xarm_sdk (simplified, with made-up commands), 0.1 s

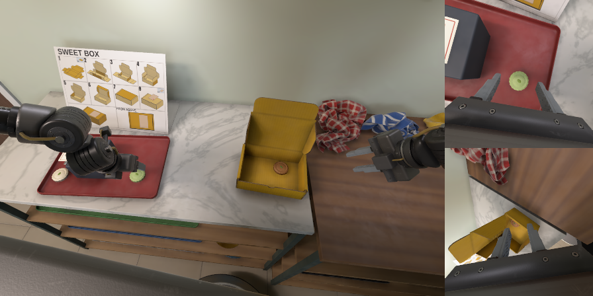R 511 -281 181, 34 39 -85, -66 -54 -52, 34. L 435 381 71, 42 7 -91, 17 -99 0, 74. Base. Head 11 53. Camera 123 14 671, 59 11 -80, 19 -98 0
right.set_servo_cartesian([511.2, -280.6, 181.0, -148.9, 4.5, -48.1])
right.set_gripper_position(262)
left.set_servo_cartesian([434.8, 381.3, 71.0, 179.9, -25.1, 9.6])
left.set_gripper_position(573)
base.move(0.0, 0.0, 0.0)
head.move(10.9, 52.9)

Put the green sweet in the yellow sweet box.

left.set_servo_cartesian([434.7, 377.2, 42.9, 179.9, -25.0, 9.6])
base.move(0.2, 0.0, 0.0)
